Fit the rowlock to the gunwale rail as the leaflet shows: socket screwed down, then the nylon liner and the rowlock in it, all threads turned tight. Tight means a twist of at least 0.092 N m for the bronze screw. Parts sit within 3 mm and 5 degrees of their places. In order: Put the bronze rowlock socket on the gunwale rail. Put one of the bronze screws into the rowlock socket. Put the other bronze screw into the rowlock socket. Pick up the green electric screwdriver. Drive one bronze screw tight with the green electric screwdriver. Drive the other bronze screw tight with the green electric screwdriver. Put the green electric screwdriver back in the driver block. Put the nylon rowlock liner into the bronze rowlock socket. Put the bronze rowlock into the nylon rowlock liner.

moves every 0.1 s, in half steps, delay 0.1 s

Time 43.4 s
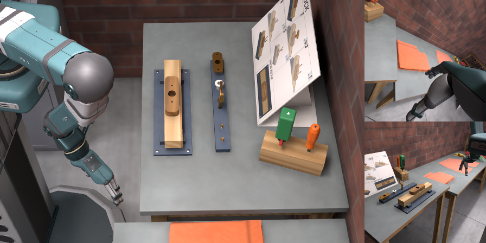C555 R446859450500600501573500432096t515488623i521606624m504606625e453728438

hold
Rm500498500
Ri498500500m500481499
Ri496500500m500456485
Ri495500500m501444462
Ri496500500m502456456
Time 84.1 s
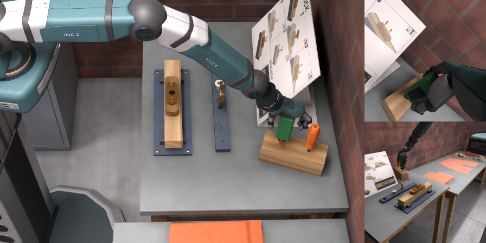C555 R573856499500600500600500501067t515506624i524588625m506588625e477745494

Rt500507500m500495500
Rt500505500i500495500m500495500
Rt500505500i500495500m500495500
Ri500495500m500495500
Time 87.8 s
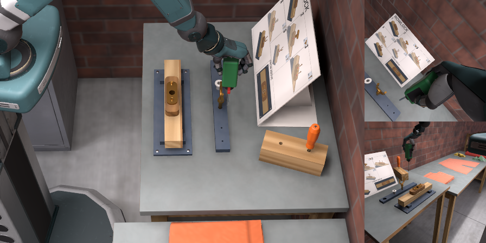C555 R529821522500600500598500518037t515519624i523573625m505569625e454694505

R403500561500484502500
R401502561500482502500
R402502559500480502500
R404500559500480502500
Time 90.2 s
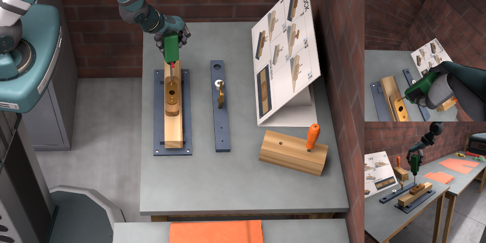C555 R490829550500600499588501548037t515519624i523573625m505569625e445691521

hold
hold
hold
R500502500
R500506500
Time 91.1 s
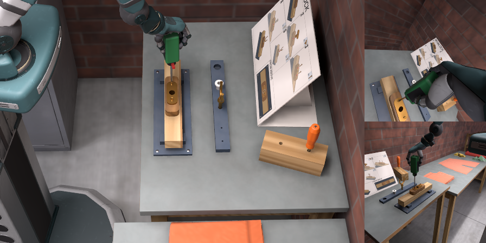C555 R490829550500600499588500548037t514519624i523573625m505569625e446692522

hold
hold
R498510500
hold
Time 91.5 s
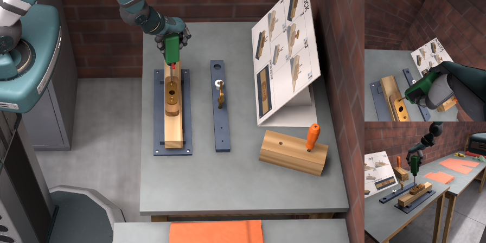C555 R490830550500600499588501548037t514519624i523573625m505569625e446692522

hold
hold
R500510498
hold
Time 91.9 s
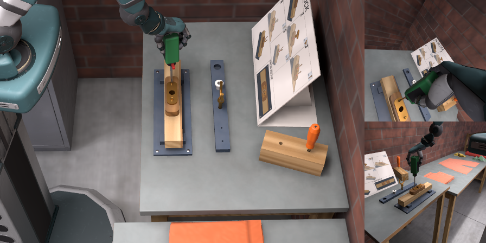C555 R490830550500600499588501548037t514519624i523573625m505569625e446692522

hold
R498510500
hold
hold
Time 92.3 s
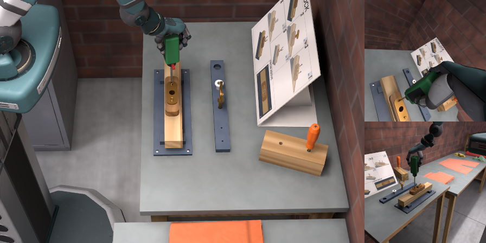C555 R490830550500600499588500548037t514519624i523573625m505569625e446693522

R500510500
hold
hold
hold
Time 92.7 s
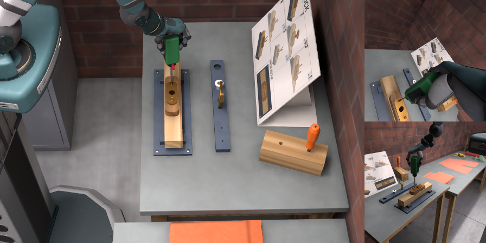C555 R490831550500600499588500548037t514519624i523573625m505569625e447693522

R500510500
hold
hold
R498510500
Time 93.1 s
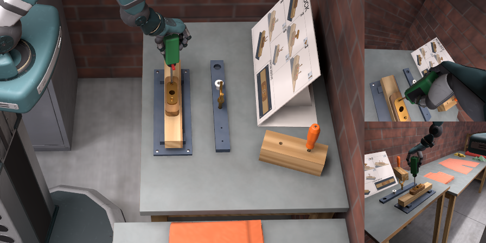C555 R491831550500600499588501548037t514519624i523573625m505569625e447693522

hold
R498510498
hold
hold
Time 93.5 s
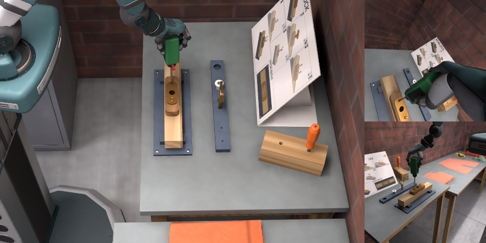C555 R490831550500600499588500548037t514519624i523573625m505569625e447693523

R500510500
hold
R498510500
R498510500
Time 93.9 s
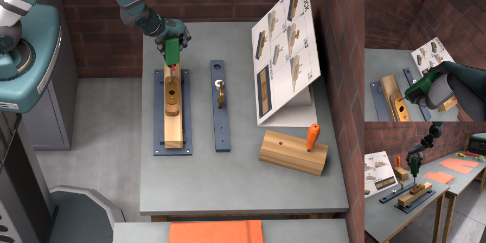C555 R491832550500600499588501548037t514519624i523573625m505569625e447694523

hold
R500510500
hold
R498510500
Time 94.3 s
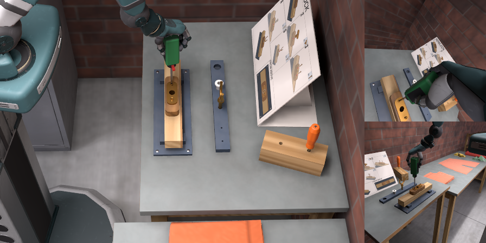C555 R491832550500600499588500548037t514519624i523573625m505569625e447694523

R498510498
Rt509540485
R498512498
Rt514539486i497483495
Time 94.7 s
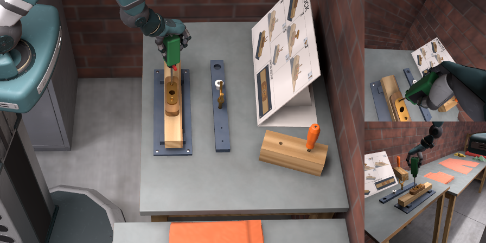C555 R490832551500600499587500549036t507520623i524571625m506570625e447694523

hold
R501510492t521539486m499477491
Rt525539486i497487497
R501510490t527540486
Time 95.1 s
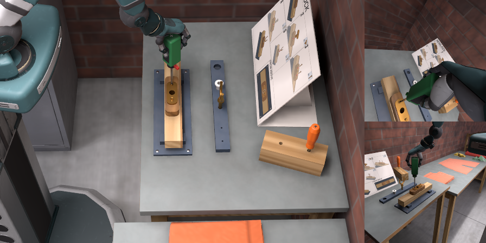C555 R490832551501600499587500550033t500521622i524568624m507571625e447694524

Rt528540485m498477490
hold
Rt529540484i498487496
hold
hold
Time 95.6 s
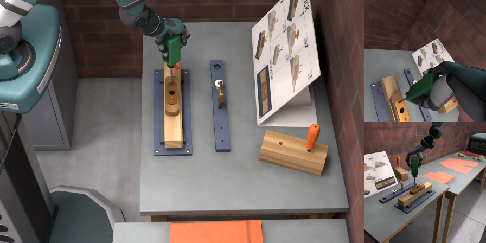C555 R490832551501600499587500550034t502521622i523569625m509571625e447694524

hold
R498508494496496500500i497486496m496476490
R494504498490486495500
R492498501486478493500
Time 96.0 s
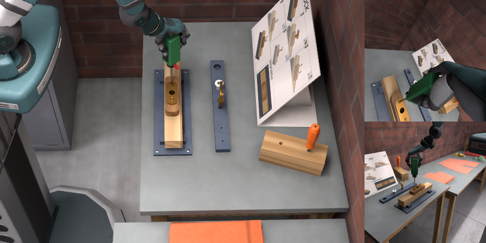C555 R490832552501600498586500552034t503521623i523569625m509571625e447694524

R490494503485472491500
R488488503485472489500t524541484i498484495
R488482501487474487500
R492474499491478487500t520541483
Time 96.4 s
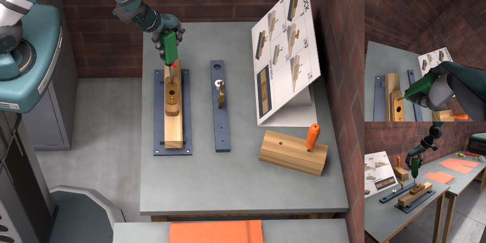C555 R487832554509599488573501568036t511520624i522571625m507570625e445693526

R494466498495486492500t506539486i499483495m498480492
R501464490502504498500
R505464480510520505500
R504474468513530509500
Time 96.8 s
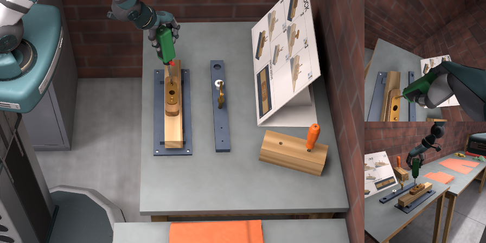C555 R486829554516598485566500575035t519520624i522572625m505569626e443691525

R508488467515532511500
R512492471515534511500
R508492471515534511500
R502492468513530509500
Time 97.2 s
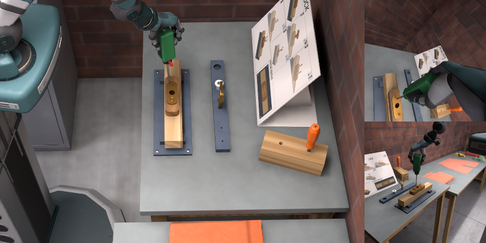C555 R487825549506600493581499559035t518520624i522572625m505569626e442688521

R502494466510524507500
R507498462506518504500
R509500457502516502500
R507502460500512500500
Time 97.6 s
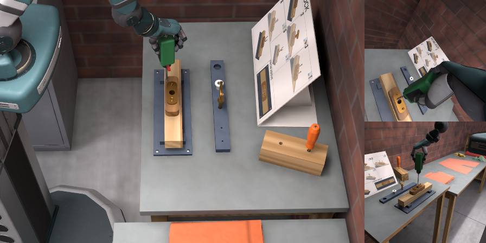C555 R488825542500600500590500543035t518520624i522572625m505569626e442687517

R504502466500508500500
R501500480
hold
hold
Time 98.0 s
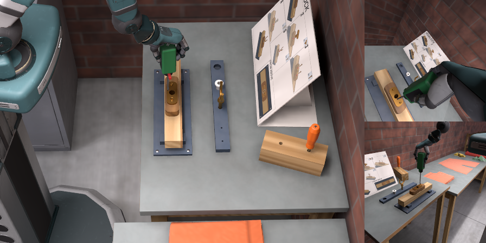C555 R489825536500600500593500537035t518520624i522572625m505569626e444687514

hold
hold
hold
hold
R500498498496496498500
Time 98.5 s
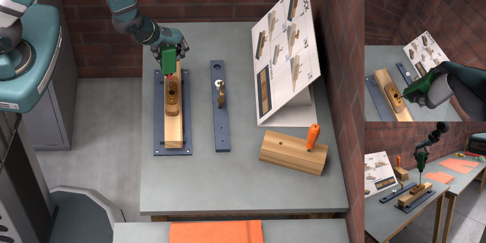C555 R489825536500600500593500537035t518520624i522572625m505569626e444687514

R502500496494490496500
R502500494492488495500
R504502494492490497500
R504506496494494498500
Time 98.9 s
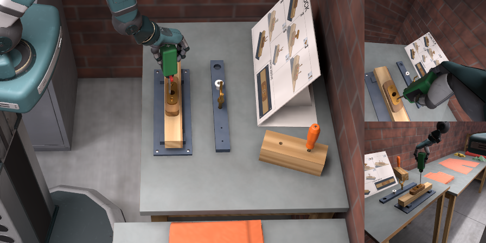C555 R489826535503600496590499543035t518520624i522572625m505569626e444687514

R506510496
R504510496
R504508498t502539486
R502506500
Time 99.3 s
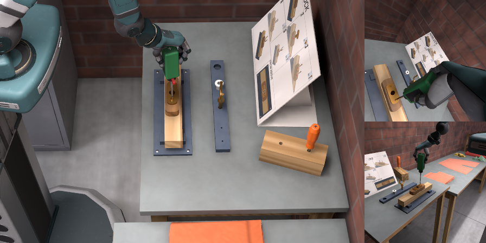C555 R490828534504600494590500545035t518520624i522572625m505569626e446689514

R500506500
hold
hold
hold
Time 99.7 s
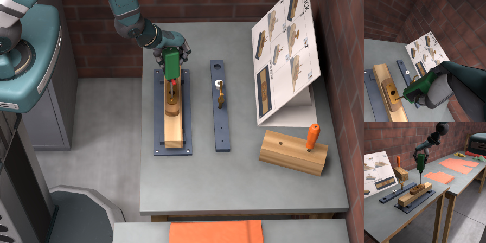C555 R491828534504600494590500545035t518520624i522572625m505569626e447690514

R500506500
R500508500
hold
R500508500
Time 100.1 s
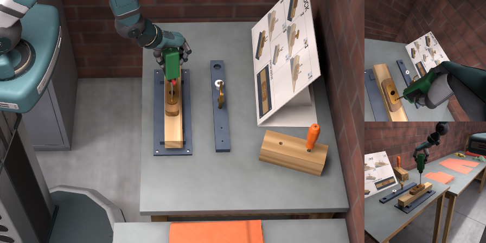C555 R491828534504600494590499545035t518520624i522572625m505569626e447690514

R500510500
hold
hold
hold
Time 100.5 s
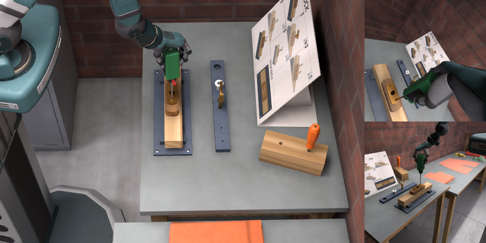C555 R491829534504600494590500545035t518520624i522572625m505569626e447690514

R498508498
hold
R500508500
R500508500
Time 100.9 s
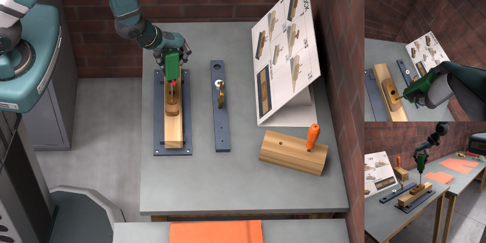C555 R491829534504600494590500545035t518520624i522572625m505569626e447690514

R500508500
hold
R500508500
hold
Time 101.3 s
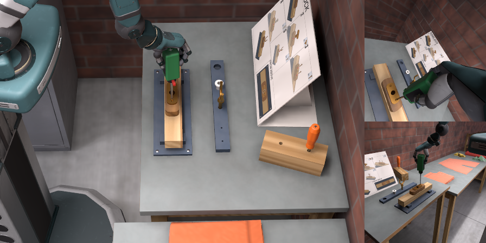C555 R491829534504600494590500545035t518520624i522572625m505569626e448691514

R500508500
hold
R498508500
hold
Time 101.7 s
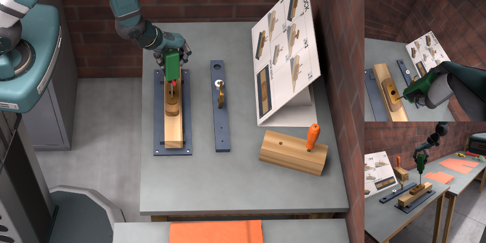C555 R491830534504600494590500545035t518520624i522572625m505569626e448691515

R500508500
R500508498t503539486i499481495
R500510498
hold
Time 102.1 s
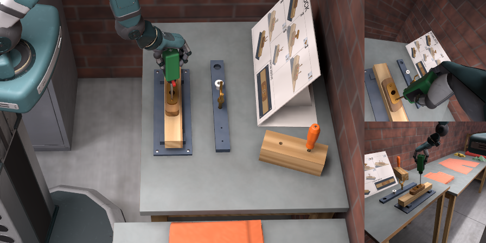C555 R491830534504600494590500545035t518520624i522572625m505569626e448691515

hold
hold
R500508500
R500508500
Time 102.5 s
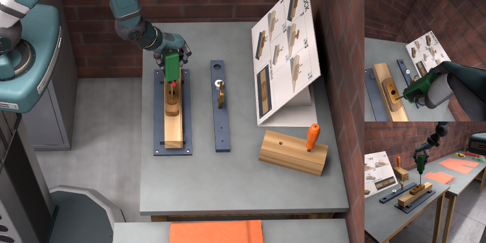C555 R491830534504600494590500545035t519520624i522572625m505569626e448691515

R500508500
R500510500
hold
hold
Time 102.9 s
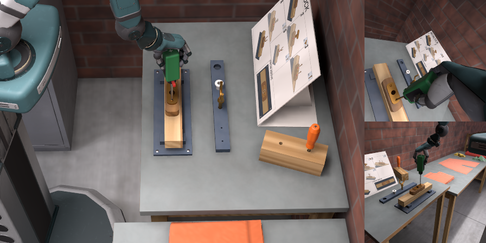C555 R491831534504600494590500545035t519520624i522572625m505569626e449692515

hold
hold
R498508500
hold
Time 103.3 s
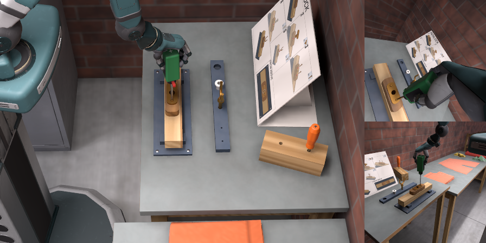C555 R491831534504600494590500545035t519520624i522572625m505569626e449692515

R500510498
hold
hold
R498508500
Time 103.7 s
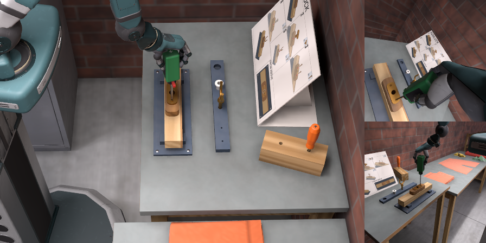C555 R491831534504600494590500545035t519520624i522572625m505569626e449692515

hold
hold
R500508496500500500500
R500510496t511539485
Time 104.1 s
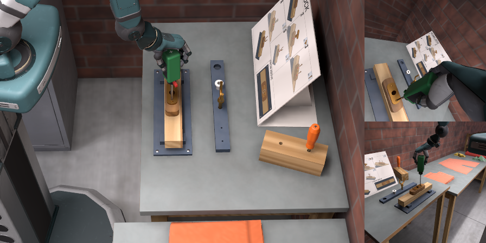C555 R491831535504600494589499545035t511521624i522571625m506571626e449692515

hold
Rt515539485i499484495
Rt518539485m499477491
R499510490t521539485
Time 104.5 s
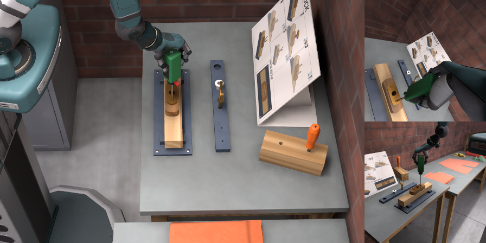C555 R491831535505600494589499546034t505521623i523568625m507572626e449692516

Rt523540485
Rt524540484
hold
Rt525540484i497485495
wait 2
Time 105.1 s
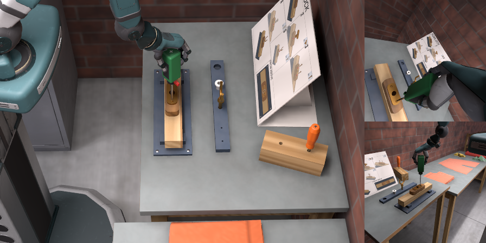C555 R491831536505600494588499547035t506521623i523569625m508572626e449692516

R499508492496496500500
R494504498490486495500
R490500501486478493500
R488494503485474491500
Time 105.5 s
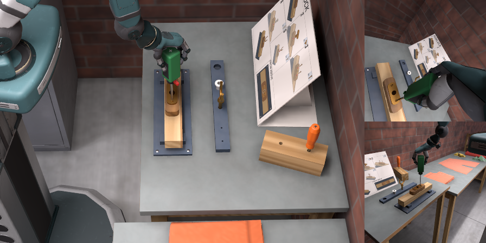C555 R490831536507599490585499552035t509521624i522569625m507572626e449692517

R486490505485474489500
R486484503487474487500
R488476501489480487500t517540484i498482495
R494470500493486489500t502539485i500483495m499480491
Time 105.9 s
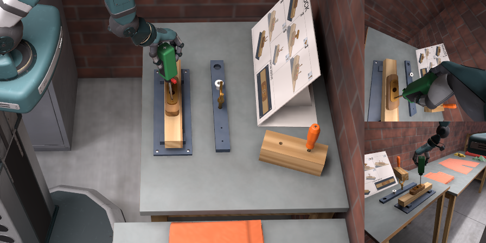C555 R487831538517597482572500569036t517520624i522571625m507570626e447692519

R510462495502502496500
R529458488510520503500
R538464477513530509500
R548482473515534509500
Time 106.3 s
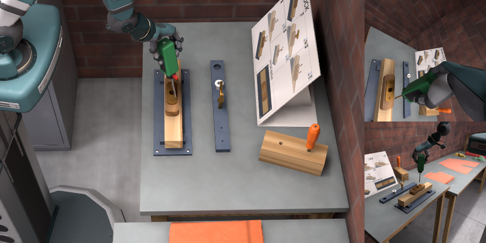C555 R489826538520596481572499570035t519520624i524571625m507569626e444688517

R554486476515534509500
R552484478515534509500
R548482475515534509500
R550482474515534509500
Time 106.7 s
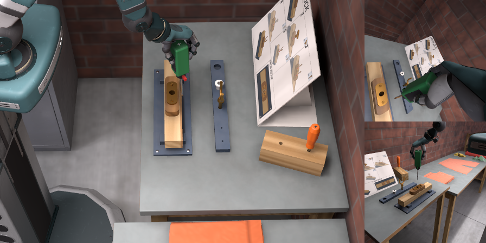C555 R499823534509599489586498550035t519520624i524571625m507570626e444687512

R565484467515534509500t502539486i498483495
R579488462514534507500
R590492452510528503500
R596496445504522500500
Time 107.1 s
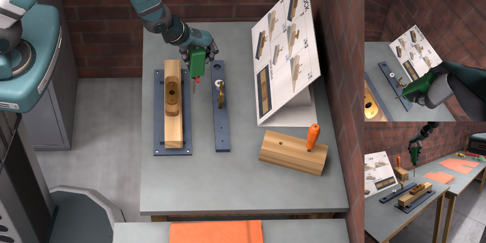C555 R511820528501600498596500528035t519520624i523571625m507570626e447688508

R598498441500516500500
R600500443500514500500
R598500443500514498500t503539485
R598500443500512498500
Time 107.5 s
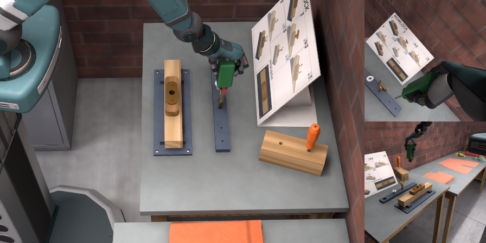C555 R531820517499600500599501514035t519520624i523571625m507570625e455694502

R596504445500510498500
R592510446500510498500
R584518448500510498500
R576524451500508498500
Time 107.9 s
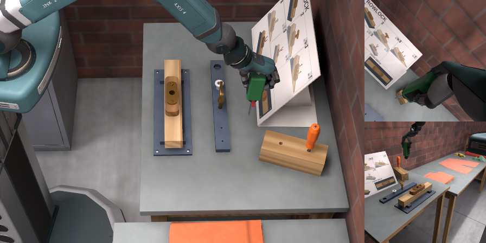C555 R551822507499600500600501506035t520520624i523571625m507569625e463704497

R567530457500506498500
R561532460500506498500
R555534462500506498500
R549534465500504498500
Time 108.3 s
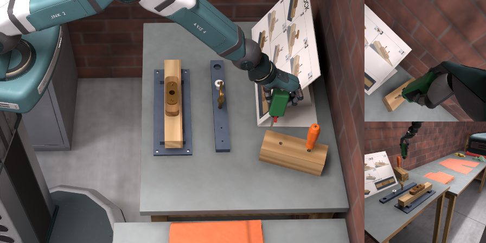C555 R566828498499600500600501500035t520520624i523571625m507569625e470717493

R536528474
R523516484500502498500
R511506493
hold
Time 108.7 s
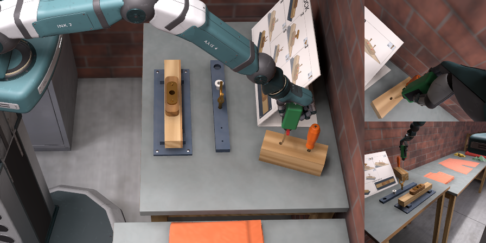C555 R574834492500600500600500497035t520520624i523571625m507569625e474728491

hold
hold
hold
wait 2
R497498510496492500500
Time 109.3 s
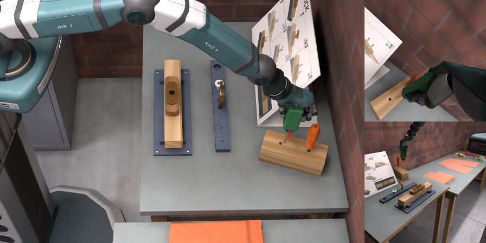C555 R575834492500600500600500497035t520520624i523571625m507569625e474729491

R494500522492486499500
R492502529490482499500
R490502531490480497500
R490502529490480497500
